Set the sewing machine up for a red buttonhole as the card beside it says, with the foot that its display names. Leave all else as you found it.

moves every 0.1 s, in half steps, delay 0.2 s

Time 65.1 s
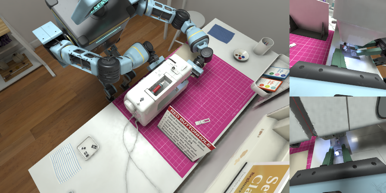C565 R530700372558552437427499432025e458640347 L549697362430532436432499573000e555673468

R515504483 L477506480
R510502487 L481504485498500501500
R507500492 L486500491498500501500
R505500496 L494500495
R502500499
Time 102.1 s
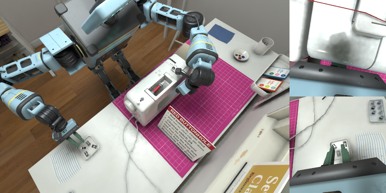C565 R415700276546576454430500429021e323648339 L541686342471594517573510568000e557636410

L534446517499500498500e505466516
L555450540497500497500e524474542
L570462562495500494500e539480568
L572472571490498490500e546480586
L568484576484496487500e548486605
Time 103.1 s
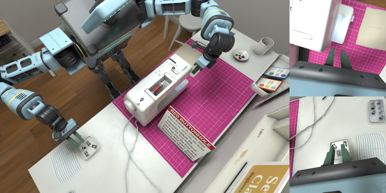C565 R415700277546576454430500429021e323648339 L563672364478597503569513571020e570627439

L489522512505460532500
L489522512505462532500
L490522510503462533500
L489522509503462533500
L489522509503462533500
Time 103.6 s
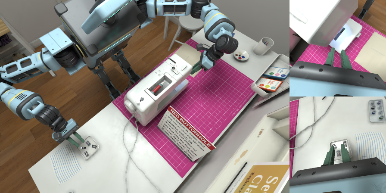C565 R415700276546576454430500429021e323648339 L561679368448585493529525593020e573636447

L491522508502462532500e505526545
L489522506502462532500e503526546
L488522504503462533500e500526548
L490524503503462533500
L491524502502462532500
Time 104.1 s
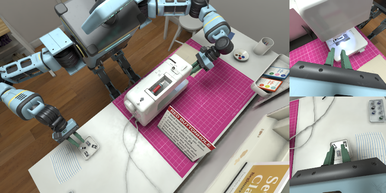C565 R415700276546576454430500429021e323648339 L558685370431567473486524596020e575644459

L490526500502462532500
L489524499502462534500
L489526499502462534500
L489526496502464532500e488542543
L492520496502472524500e488542536
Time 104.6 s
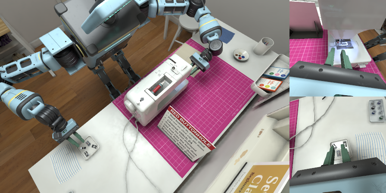C565 R415700276546576454430500429021e323647339 L555691370427548451451513586020e574652471

L494516499501482517500e490532523
L497506500499492508500e494516512
hold
L500500500500500500500
L500502500
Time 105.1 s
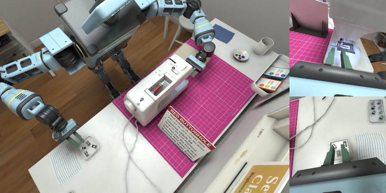C565 R415700276546576454430500429021e323647339 L553695370432534435431500573020e572661479

hold
hold
L488498492492500506500
L475496484487500513500e493534495
L468496479485500517500e491546492
L467496478486500514500e491546489
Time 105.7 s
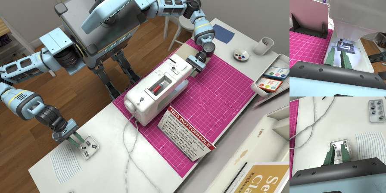C565 R415700276546576454430500429021e323647339 L552695369431531435431500573020e571662479

L471496477492500509500e493536488
L477496480495500504500e494526487
L483498485498500501500e495518491
L490500490e497514493
L496500495
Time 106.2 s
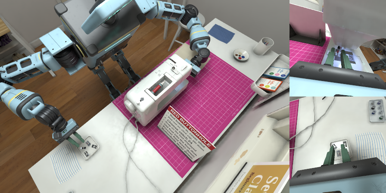C565 R415700276546576454430500429021e323647339 L544694363428518432431500573020e569672476

hold
hold
L500500500500500500492
hold
L500500500500500500495
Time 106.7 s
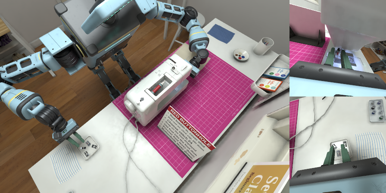C565 R415700276546576454430500429021e323647339 L543694362428518432431500573019e569674475

hold
L502500499500500500497
hold
L502504499
L502510499
L502518499e494516499
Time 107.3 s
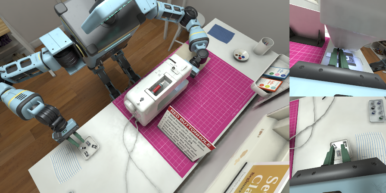C565 R415700277546576454430500429021e323647339 L543694362428518433432500573007e569674475

L502524499e492524499
L502528499e490524498
L502526499e492520496
L502524499e493518498
L502518499e493516498
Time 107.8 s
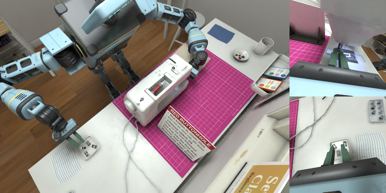C565 R415700277546576454430500429021e323647339 L543699362428518433432500573007e567678475

L502510499e494512499
hold
hold
hold
hold
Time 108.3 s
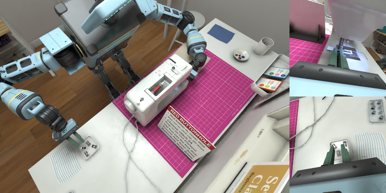C565 R415700277546576454430500429021e323647339 L543702362428517433432500573007e566681474

hold
L503504497502498499512
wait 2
L501502502
L512498511
L524496524502500499500
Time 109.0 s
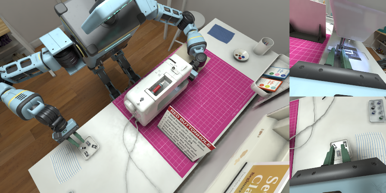C565 R415700276546576454430500429021e323647339 L543702362429518432431500572019e566681474

L538486541507500492500
L549478555513500484500
L557468567521500478500
L557466575524500476500
L557462575518500481500
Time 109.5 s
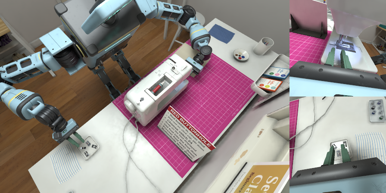C565 R415700276546576454430500429021e323647339 L553699372431528434431500572019e567676481

L556460573513502487500
L555458571508502494500
L551460570505500496500
L541468554
L526480536502502499500
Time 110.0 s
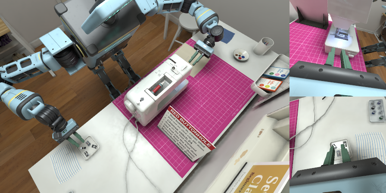C565 R415700276546576454430500429021e323647339 L568688392435545439431500572019e567661493

L513492516
hold
hold
L500500500
L500500500
